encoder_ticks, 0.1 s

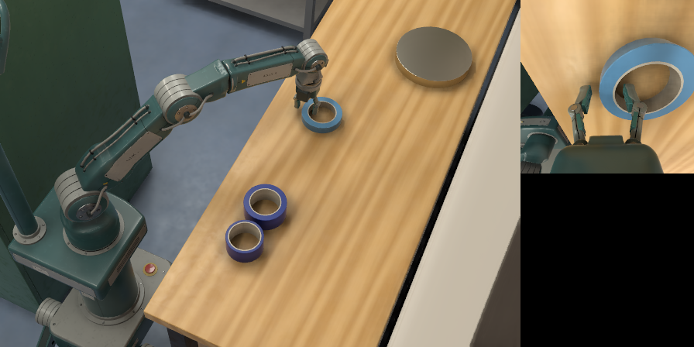R joints 39 46 52 0 81 -39, 524 -409 20, 0 -1 -100, 0 -100 1, 41. Base. Camera -717 -837 1570, 52 24 -82, 42 -91 1
2492,2568,2645,2046,2974,1603,41,0,0,2048

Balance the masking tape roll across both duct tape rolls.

2493,2565,2650,2050,2968,1601,1,0,0,2048
